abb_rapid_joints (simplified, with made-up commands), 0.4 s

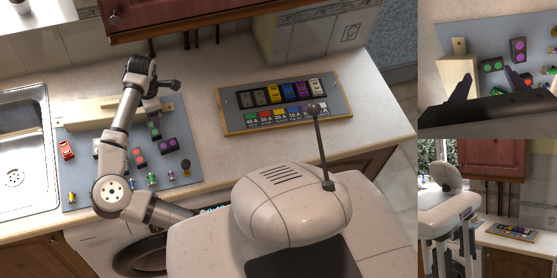R joints -66 105 84 95 75 94 55, 741 145 94, 0 -1 -100, -100 -6 0, 70. Torso joints 616. Base. Camera -58 200 1252, 49 -14 -86, -30 -95 -1
MoveAbsJ [-65.6,104.6,84.2,95.3,74.5,93.8,55.4], v10, fine, tool0;
g_MoveTo 70.3;
Set_torso [616.3];
Set_base [0.0,0.0,0.0];

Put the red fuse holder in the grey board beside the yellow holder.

MoveAbsJ [-70.6,103.5,85.2,86.5,76.5,95.3,66.5], v300, fine, tool0;
Set_base [0.1,0.0,0.0];
